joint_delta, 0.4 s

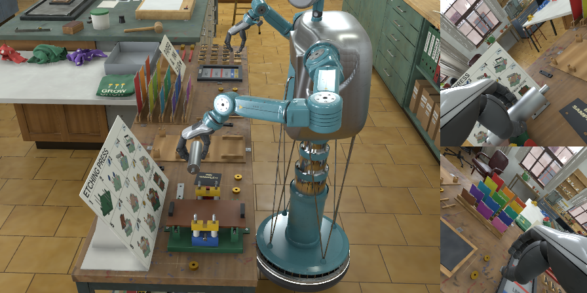R joints -11 54 43 136 65 -94 18, 345 -420 210, 0 0 -100, 100 0 0, 27, tips 14 26 124, 21 68 125, 4 68 125. L joints 60 86 -60 111 68 -53 31, 467 438 162, 0 0 -100, -100 0 0, 34, tips 15 -22 124, 23 -71 126, 6 -71 125. Torso joints 351. Base. Camera 340 1636 949, 3 -85 -53, -100 -4 0

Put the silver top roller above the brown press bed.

R499500500500500500500501t500500500i500500500m500500500 L477601497366728578221485t502472491i498516496m500515495 B500500500
